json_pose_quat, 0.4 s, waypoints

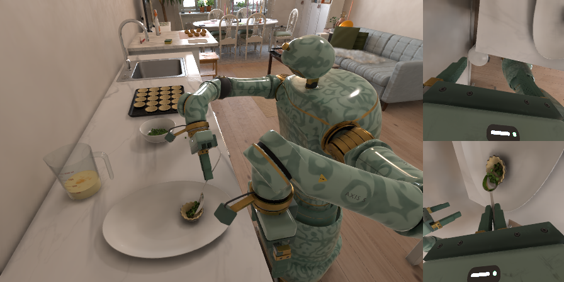R 533 213 97, -10 68 -73, 17 -71 -68, 7. L 449 448 123, -6 0 -100, 0 -100 0, 110. Camera 586 690 547, -11 -82 -57, -99 15 -3
{"right": {"position": [0.533, 0.213, 0.097], "rotation": [0.367, -0.925, -0.096, 0.015], "gripper": 0.007}, "left": {"position": [0.449, 0.448, 0.123], "rotation": [0.000, -1.000, -0.001, 0.029], "gripper": 0.110}}

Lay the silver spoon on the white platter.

{"right": {"position": [0.544, 0.211, 0.110], "rotation": [0.393, -0.913, -0.067, 0.088], "gripper": 0.000}, "left": {"position": [0.449, 0.447, 0.122], "rotation": [0.001, -1.000, -0.002, 0.029]}}
